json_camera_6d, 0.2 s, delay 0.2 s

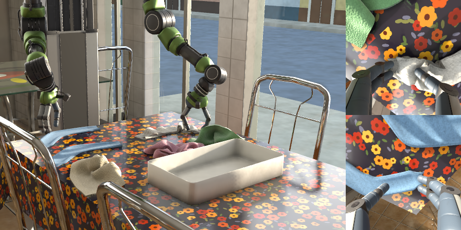R -454 40 1888, 0 97 24, -24 23 -94, 59, tips 0 -39 145, 12 38 147, -12 38 147. L 95 51 2078, -2 96 27, -99 -5 9, 44, tips 0 33 145, 12 -28 147, -12 -28 147. Base. Camera 1391, 2 -96 -26
{"right": {"position": [-0.454, 0.040, 1.888], "rotation": [0.971, 0.061, -0.232, -0.240, 0.232, -0.943], "gripper": 0.059, "thumb": [0.000, -0.039, 0.145], "index": [0.012, 0.038, 0.147], "middle": [-0.012, 0.038, 0.147]}, "left": {"position": [0.095, 0.051, 2.078], "rotation": [-0.100, 0.265, -0.959, -0.995, -0.050, 0.090], "gripper": 0.044, "thumb": [0.000, 0.033, 0.145], "index": [0.012, -0.028, 0.147], "middle": [-0.012, -0.028, 0.147]}, "base": [0.000, 0.000, 0.000]}

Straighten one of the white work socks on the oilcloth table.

{"right": {"position": [-0.454, 0.040, 1.888], "rotation": [0.971, 0.062, -0.232, -0.240, 0.233, -0.943], "gripper": 0.059, "thumb": [0.000, -0.039, 0.145], "index": [0.012, 0.038, 0.147], "middle": [-0.012, 0.038, 0.147]}, "left": {"position": [0.088, 0.053, 2.079], "rotation": [-0.100, 0.265, -0.959, -0.995, -0.045, 0.092], "gripper": 0.030, "thumb": [0.000, 0.025, 0.145], "index": [0.012, -0.020, 0.147], "middle": [-0.012, -0.021, 0.147]}, "base": [0.000, 0.000, 0.000]}
